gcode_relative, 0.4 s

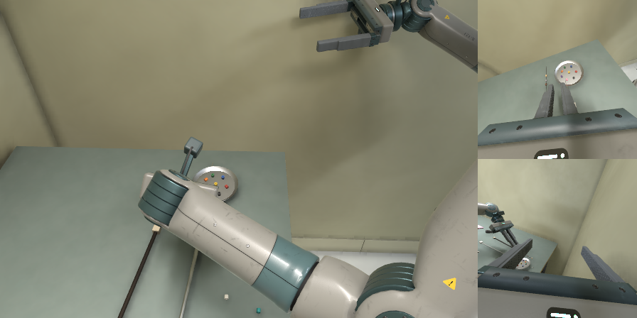R 625 121 318, 40 91 -7, 91 -39 13, 128. L 524 523 104, 61 -39 -69, -65 -74 -16, 18. Camera 0 745 712, 61 -40 -68, -55 -83 0

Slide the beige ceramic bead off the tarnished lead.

T1 G91 G1 X0.3 Y0.2 Z-0.2
T2 G91 G1 X72.5 Y-16.9 Z-25.6 A5.3 B12.8 C1.1 S17.9
